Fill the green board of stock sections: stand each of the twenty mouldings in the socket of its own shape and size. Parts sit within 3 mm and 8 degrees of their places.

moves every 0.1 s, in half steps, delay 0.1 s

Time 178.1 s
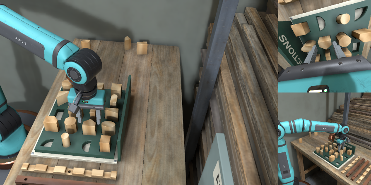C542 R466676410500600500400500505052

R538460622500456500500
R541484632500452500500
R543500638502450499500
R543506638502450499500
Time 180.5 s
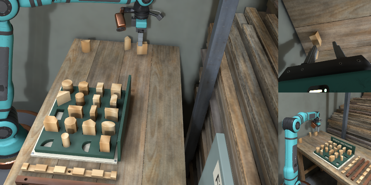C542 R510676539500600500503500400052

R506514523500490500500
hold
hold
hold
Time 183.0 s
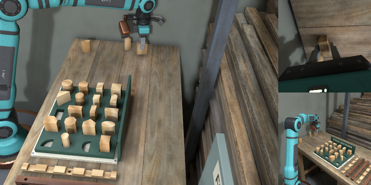C542 R512688545500600500511500401034

hold
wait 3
R496478495
R492458491500504500500
R476442465500514500500
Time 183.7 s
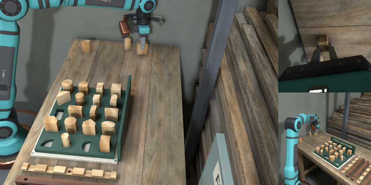C542 R512687545500600500511500401024

R455444436500528500500
R437454407500540500500
R425464390500546500500
R422472383500550500500
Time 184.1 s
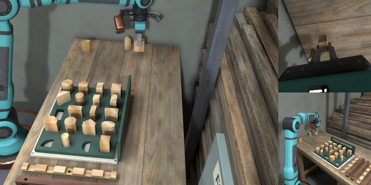C542 R507679537500600500499500400024

R421478381500550500500
R419478380498552501500
R419480380498550501500
R419478380498552501500
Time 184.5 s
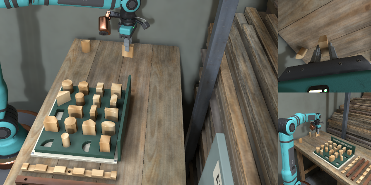C542 R494675518501600501470501405024

R419480380500550500500
R419478380500552500500
R419480380498550501500
R419480380498552501500
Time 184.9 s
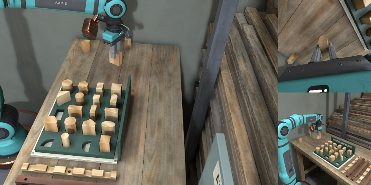C542 R481672498500600501444501417024

R419480380498552501500
R418480381498552501500
R419478383498552501500
R421480381498550501500
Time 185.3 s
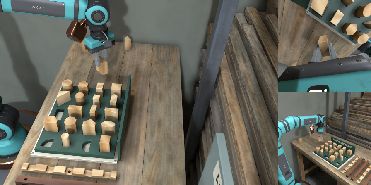C542 R467669479500600501422501438024

R421478381498550501500
R419480380497550500500
R419480380497552500500
R419482380497552500500
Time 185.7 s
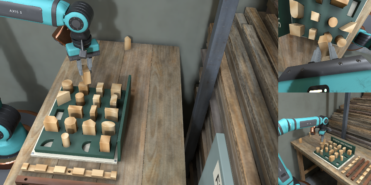C542 R454666459500600501407500463024

R421490381498552501500
R424512386498550501500
R429536395498546501500
R445562421498534501500
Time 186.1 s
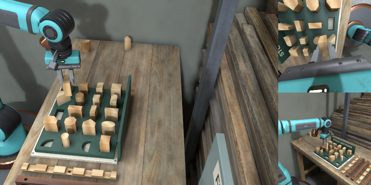C542 R441665440500600501400500492024

R465578448498522501500
R481572474
R493556488
R497532497
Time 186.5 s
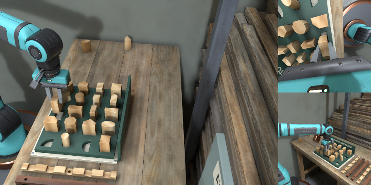C542 R434676429500600501400500508024

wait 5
R498498501
hold
hold
R498500501
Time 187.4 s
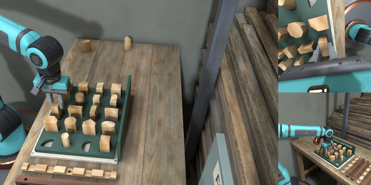C542 R434680429500600501400500508024

R498502501
R498504501
R498508501
R498510501
R498512501
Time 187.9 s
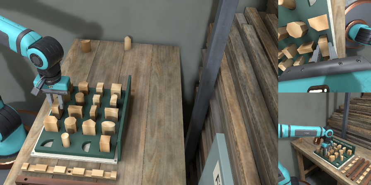C542 R434681429500600501400500508024

R497512500
R497514500
R497514500
R498514501
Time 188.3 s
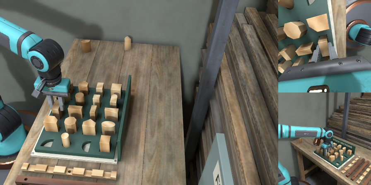C542 R434684429500600501400500508024

R498510501
hold
hold
R498498501500500500500
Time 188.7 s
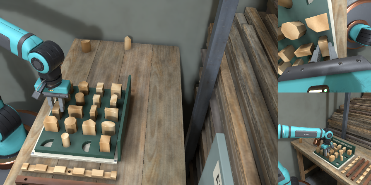C542 R434685429500600500400500508024

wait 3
R497498500500500500510
R497498500500500500509
hold
hold
